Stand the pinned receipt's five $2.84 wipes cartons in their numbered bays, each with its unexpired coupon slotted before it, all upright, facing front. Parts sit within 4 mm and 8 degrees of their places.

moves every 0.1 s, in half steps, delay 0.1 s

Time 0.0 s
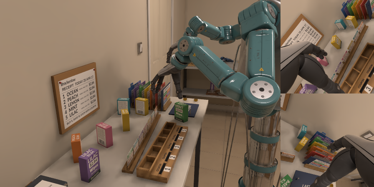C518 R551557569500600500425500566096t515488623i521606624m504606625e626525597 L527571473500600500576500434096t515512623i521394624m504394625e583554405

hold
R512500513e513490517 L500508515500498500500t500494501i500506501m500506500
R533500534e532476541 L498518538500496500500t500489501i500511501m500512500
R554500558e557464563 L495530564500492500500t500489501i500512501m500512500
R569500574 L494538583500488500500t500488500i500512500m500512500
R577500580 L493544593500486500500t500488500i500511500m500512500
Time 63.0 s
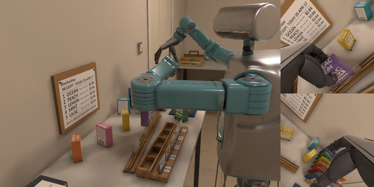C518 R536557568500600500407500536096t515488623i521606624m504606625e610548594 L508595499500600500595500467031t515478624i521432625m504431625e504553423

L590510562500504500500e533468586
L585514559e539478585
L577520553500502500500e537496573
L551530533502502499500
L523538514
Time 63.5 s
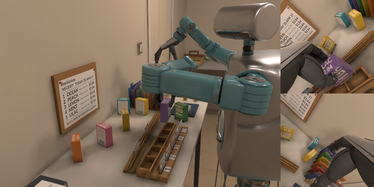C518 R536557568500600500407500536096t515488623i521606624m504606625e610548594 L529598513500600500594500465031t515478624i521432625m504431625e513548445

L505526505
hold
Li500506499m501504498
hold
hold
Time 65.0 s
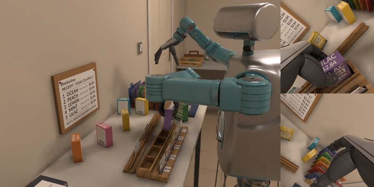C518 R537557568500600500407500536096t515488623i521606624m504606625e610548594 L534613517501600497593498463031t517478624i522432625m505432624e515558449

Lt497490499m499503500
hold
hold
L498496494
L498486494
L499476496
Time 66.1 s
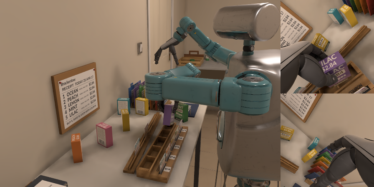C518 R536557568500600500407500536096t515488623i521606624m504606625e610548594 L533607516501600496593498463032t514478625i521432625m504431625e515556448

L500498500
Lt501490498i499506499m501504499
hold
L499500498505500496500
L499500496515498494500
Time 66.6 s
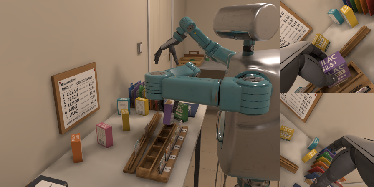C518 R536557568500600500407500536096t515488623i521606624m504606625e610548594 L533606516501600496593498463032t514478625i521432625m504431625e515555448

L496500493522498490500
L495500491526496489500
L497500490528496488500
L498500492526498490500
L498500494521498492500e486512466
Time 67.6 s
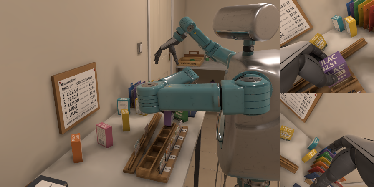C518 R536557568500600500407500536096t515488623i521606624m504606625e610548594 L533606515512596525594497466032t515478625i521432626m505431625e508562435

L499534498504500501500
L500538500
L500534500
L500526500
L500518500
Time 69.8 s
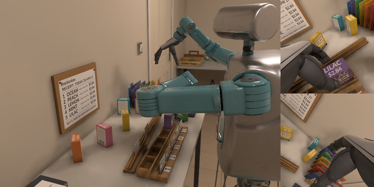C518 R536557568500600500407500536096t515488623i521606624m504606625e610548594 L531608514511596527594498467059t515490625i521416626m504416625e508563432

L411480457492484502500
L403496453492482502500
L401500453492484502500
L402504455490484503500e492488450
L404504454490484503500e494486456
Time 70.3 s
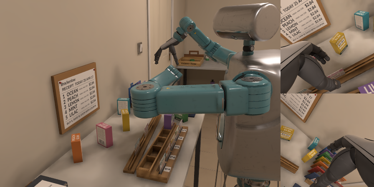C518 R536557568500600500407500536096t515488623i521606624m504606625e610548594 L508602503507597522598498480059t515491625i521416626m504416625e504559418

L404504454492482502500e495490462
L404506454492482502500e497494461
L402504455492484502500
L404504454490484503500
L404506454490484503500
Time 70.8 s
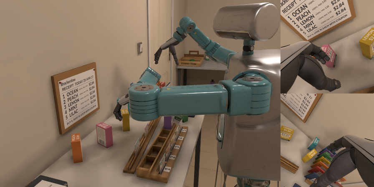C518 R536557568500600500407500536096t515488623i521606624m504606625e610548594 L483604491502599515600498495059t515491625i521416626m504416625e503557408

L401506453492484502500
L401504453492482500500
L404504454492482500500e499492504
L405504456492484502500
L405504456492484502500
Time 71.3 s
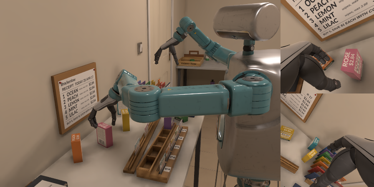C518 R536557568500600500407500536096t515488623i521606624m504606625e610548594 L457605478501600507599499510059t515491625i521416626m504416625e503556406

L409504457492484500500
L416504459494486500500
L433504469494490502500
L452502478496492501500
L474502489
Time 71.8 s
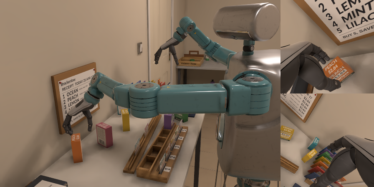C518 R536557568500600500407500536096t515488623i521606624m504606625e610548594 L435606467501600501597499523059t515491625i521416626m504416625e503556413

hold
hold
hold
L501520502t500494500i500504500m500505501
L499538502501500502500
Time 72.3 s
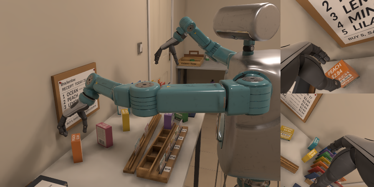C518 R536557568500600500407500536096t515488623i521606624m504606625e610548594 L431606465500600500597500525059t515491625i521416626m504416625e503556415

L498548501i500504500m500505500
L500544500t500496500i500505500m500506500
L502534499t500496500i500505500m500506500
L501522502t500496500i500506500m500506500
L500512500t499496500i500506500m500506500e501498502
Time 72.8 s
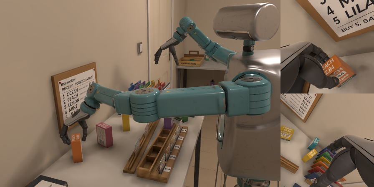C518 R536557568500600500407500536096t515488623i521606624m504606625e610548594 L431616465500600500597500525044t516483625i521423626m504425626e504562416

Lt499495500i500506500m500506500
Lt500495500i500506500m500506500
Lt500498500i500506500m500501500
Lt500497499i500502499m500502499
Lt500493499i500503499m500503499
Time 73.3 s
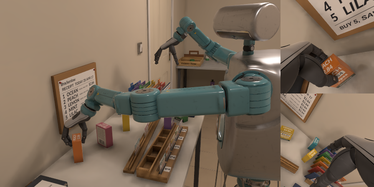C518 R536557568500600500407500536096t515488623i521606624m504606625e610548594 L431618465499600500597500525033t515479625i521431626m504431626e504561416

Lt501488497i500505498m500504498
L500496500500502500500t501487497i500507498m500505498
L506476498500506500500
L513454496500512500500
L523450493500522500500
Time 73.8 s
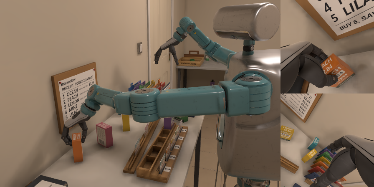C518 R536557568500600500407500536096t515488623i521606624m504606625e610548594 L432616465500600500597500523031t515478624i521432625m504432625e504561415

L533460493500532500500
L539470491500538500500
L542472488500538500500
L542474488499538498500
L543478490499538498500e509486443
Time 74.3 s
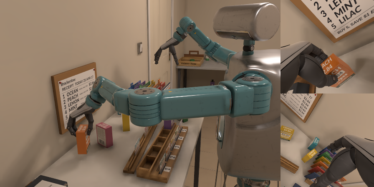C518 R536557568500600500407500536096t515488623i521606624m504606625e610548594 L440606463499600500600501495031t515478624i521432625m504432625e503556399

L545480489499538498500e511486443
L547480489500538500500e513490444
L544480487502538499500
L544480487501538498500
L546484487499538498500
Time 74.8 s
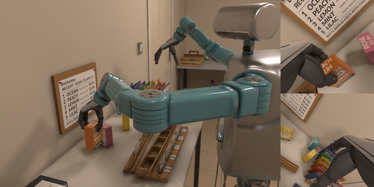C518 R536557568500600500407500536096t515488623i521606624m504606625e610548594 L452601460499600500592501461031t515478624i521432625m504432625e506554384

L545482489500538500500
L545480489500538500500
L545480489499538498500
L543482490499536498500
L537484492500530500500
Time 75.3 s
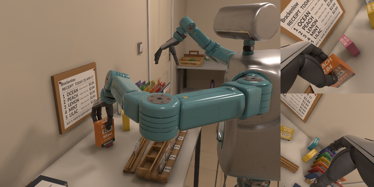C518 R536557568500600500407500536096t515488623i521606624m504606625e610548594 L464596457499600500573501432031t515478624i521432625m504432625e511553374

L523492493500518500500
hold
L500500500
hold
hold
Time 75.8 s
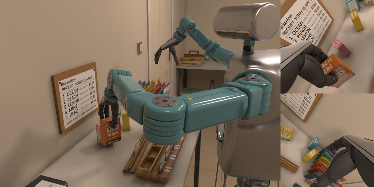C518 R536557568500600500407500536096t515488623i521606624m504606625e610548594 L469594456499600500563501422031t515478624i521432625m504432625e512553370

B499497502
B498490510
B496479520
B495467530
B494457539
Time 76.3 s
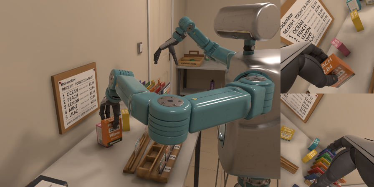C518 R535557569500600500406500533096t515488623i521606624m504606625e608548597 L471594455500600501565501424031t515478624i521432625m504432625e517553371

B493449548
B492442554
B492437558
B492435560
B492435561
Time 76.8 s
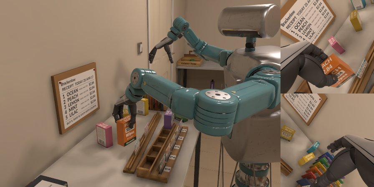C518 R529557578500600500401500515096t515488623i521606624m504606625e595548619 L487594454499600500578501437031t515478624i521432625m504432625e547553380

B492436560
B492440556
B492446551
B493453544
B495462536
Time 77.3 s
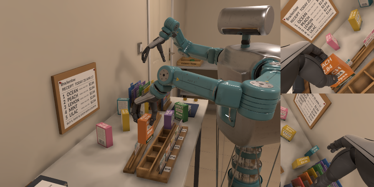C518 R519557588500600500400500494096t515488623i521606624m504606625e575548642 L505594458499600500590501456031t515478624i521432625m504432625e580553398

B496472526
B497483516
hold
hold
hold
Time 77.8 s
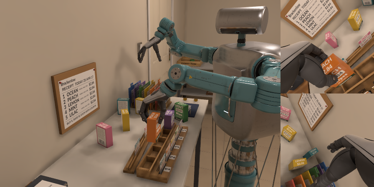C518 R515557591500600500401500485096t515488623i521606624m504606625e566548649 L512594460499600500593501464031t515478624i521432625m504432625e592553407

hold
hold
hold
hold
L499516498499502498500
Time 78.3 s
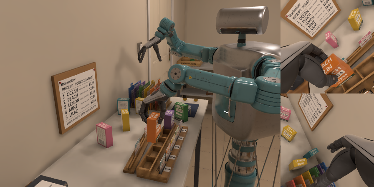C518 R515557590500600500401500485096t515488623i521606624m504606625e566548649 L511594459499600500593501464031t515478624i521432625m504432625e592553406

L501534498499502496500
L501556498t500489498
L499566498
L500564500
L500550500
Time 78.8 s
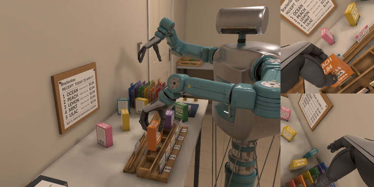C518 R515557590500600500401500485096t515488623i521606624m504606625e566548649 L512604459501600500593499463031t515478624i521432625m504432625e592557406

L500536500
L500526500
L500516500
L500510500
L502506499
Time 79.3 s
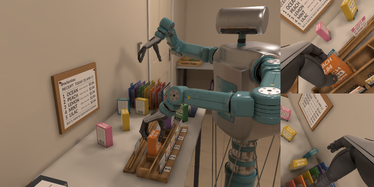C518 R515557590500600500401500485096t515488623i521606624m504606625e566548649 L511614459501600500593499463031t515478624i521432625m504432625e592561407

hold
L500500500
hold
L500500500502502499500
hold
L500498500500500500500
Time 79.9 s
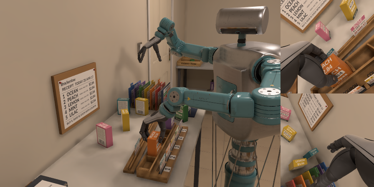C518 R515557590500600500401500485096t515488623i521606624m504606625e566548649 L512615459501600500593499462031t515478624i521432625m504432625e592561407

L500500500t500494499i500503499m500502499
Lt501500500i500501500m500501500
L500502500t500501500i500499500m500499500
Lt500501500i500498500m500498500
Lt500502500i500498500m500497500
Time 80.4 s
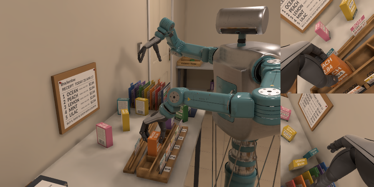C518 R515557590500600500401500485096t515488623i521606624m504606625e566548649 L512615459501600500593499462034t515480624i521431625m504431626e592561407

Lt500502500i500497500m500497500
Lt500508500i500491500m500491500
Lt500510500i500488500m500488500
L500484500t500508500
L500454500t500504500i500495500
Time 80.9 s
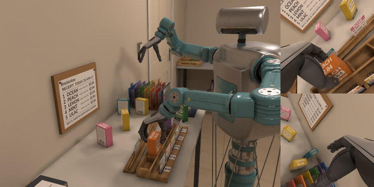C518 R515557590500600500401500485096t515488623i521606624m504606625e566548649 L512615459501600500593499462050t515487625i521422625m504421626e592561407

L505436509500508500500t500501500e499470498
L511438524500522500500
L516456535500534500500
L517474539500538500500
L517488539500540500500
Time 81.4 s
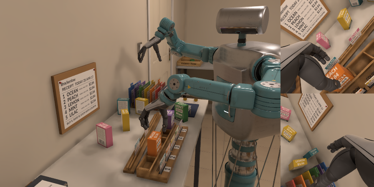C518 R515557590500600500401500485096t515488623i521606624m504606625e566548649 L514602463501600500587499450059t515490624i521417625m504416626e591556407

L518494541500540500500
L520498540500540500500
L520498540502540499500
L518498543502540499500
L519500545500540500500
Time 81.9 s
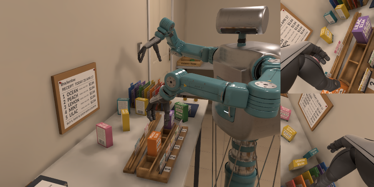C518 R515557590500600500401500485096t515488623i521606624m504606625e566548649 L518600474500600500563499422059t515490624i521417625m504416626e587557409

L521502544500540500500e474500520
L521502544500540500500
L521502546500540500500
L522502548500540500500
L522502548500540500500
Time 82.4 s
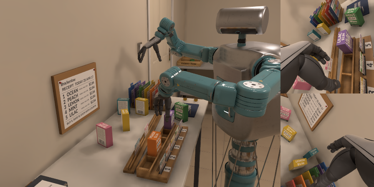C518 R515557590500600500401500485096t515488623i521606624m504606625e566548649 L524600485500600499531499405059t515490624i521417625m504416626e581558414

L522502548500540500500
L524502549500540500500
L525502551500540500500
L525502553502540499500
L527502557502540499500e467500545
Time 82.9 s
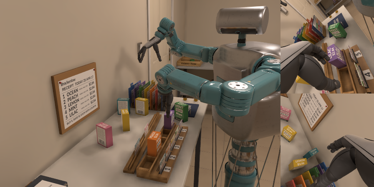C518 R515557590500600500401500485096t515488623i521606624m504606625e566548649 L530601498500600499494499400059t515490624i521417625m504416626e573560423

L527504559500540500500
L528502561500538500500
L528504563500538500500
L531502566500540500500
L535504573500540500500
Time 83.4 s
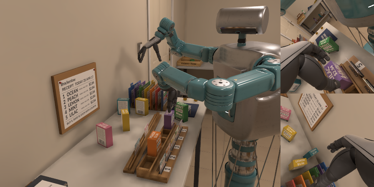C518 R515557590500600500401500485096t515488623i521606624m504606625e566548649 L536601512500600500463500407059t515490624i521417625m504416626e564561436

L537504579500540500500
L539504587500540500500e473498587
L543504594500538500500e476498598
L547506599500534500500e483498601
L546510597500526500500e490488596
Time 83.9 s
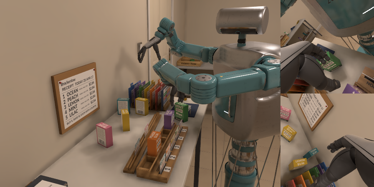C518 R515557590500600500401500485096t515488623i521606624m504606625e566548649 L547602536500600500429500429059t515490624i521417625m504416626e557562458

L539514585500518500500e496482582
L528516561502510499500e501492556
L517516537
L506508515
hold
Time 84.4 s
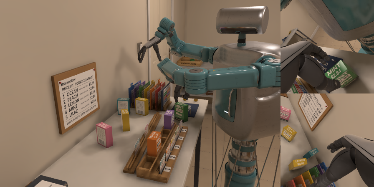C518 R515557590500600500401500485096t515488623i521606624m504606625e566548649 L556606555500600500419500441059t515490624i521417625m504416626e556560476

hold
hold
hold
L502520501t500495500i500505500m500505500
L502540501499498502500
L502548501t500495500i500505500m500505500
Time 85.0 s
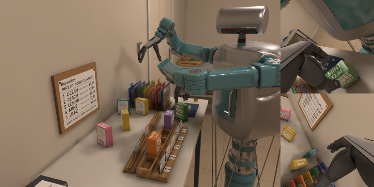C518 R515557590500600500401500485096t515488623i521606624m504606625e566548649 L556607555500600500420501440057t515489625i521418625m504417626e556561477

L500544500t500496500i500505500m500505500
L500536500t500496500i500505500m500506500
L500524500t500496500i500505500m500505500
Lt500496500i500505500m500506500
L500504500t500496500i500505500m500506500
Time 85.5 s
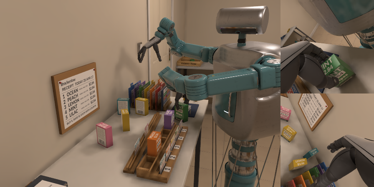C518 R515557590500600500401500485096t515488623i521606624m504606625e566548649 L556618555499600500420499440041t515482625i521426625m504426626e557567477

Lt500496500i500505500m500506500
L500500500t500495500i500505500m500503500
Lt500499500i500501500
Lt500495499i500502499m500502499
Lt500491498i500504498m500504498
L500496500t501488497i499506498
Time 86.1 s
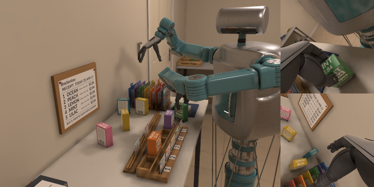C518 R515557590500600500401500485096t515488623i521606624m504606625e566548649 L556618555499600500420499440033t515480625i521431625m504432626e557567477

L500470500
L496444499500496500500t500489498i500507499m500505499e494466493
L480436495500484500500e493458483
L464446489500472500500
L453462486500464500500
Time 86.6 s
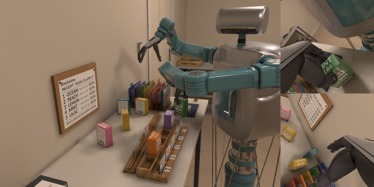C518 R515557590500600500401500485096t515488623i521606624m504606625e566548649 L554609555499600500423499436031t515478624i521432625m504432626e556562475

L450476485499460498500
L448484484500460500500
L448486484500462500500
L449484481500462500500e500482471
L450484479500460500500e501480468
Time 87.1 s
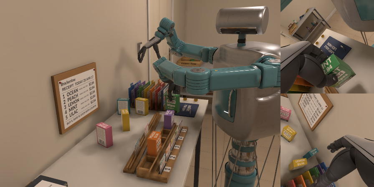C518 R515557590500600500401500485096t515488623i521606624m504606625e566548649 L541602551500600499449499414031t515478624i522432625m504432626e555558468

L452484478501460502500e503482466
L452484476501462502500e504484470
L453482474500462500500e504482470
L454482471500462500500e504480472
L460482468500462500500e505480467
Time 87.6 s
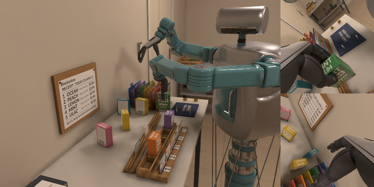C518 R515557590500600500401500485096t515488623i521606624m504606625e566548649 L529598545500600500483500402031t515478624i522432625m504432626e556553460

L461480465500462500500e509476464
L466482462500460500500
L469480457500460500500
L479480454500462500500
L484480451500462500500
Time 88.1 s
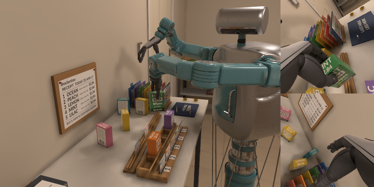C518 R515557590500600500401500485096t515488623i521606624m504606625e566548649 L519593535500600500518500402031t515478624i522432625m504432626e558547451

L492480448500462500500
L500482448500462500500
L508484448500460500500e528464453
L514484448500460500500e531464454
L517484449500462500500e532464458
